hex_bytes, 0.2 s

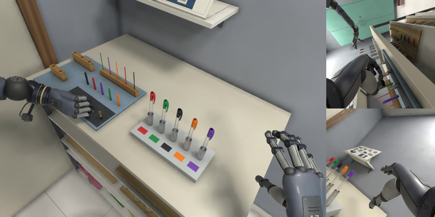R 258 372 215, -7 43 90, -3 -90 42, 96, tips 15 -12 123, 21 106 124, 4 106 125, -13 107 122, -28 104 102. L -207 511 479, 67 42 61, -67 0 74, 0, tips 17 -37 107, 19 -52 108, 7 -43 71, -10 -40 63, -21 -39 57. Base. Camera 553, 6 72 69, 100 -8 0

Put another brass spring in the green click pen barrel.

80080080080080080000080080080080080080080080080080080080080080080079B7FE7D3800800800FFF8008008008008008008008008008007F47FE800800800800800800
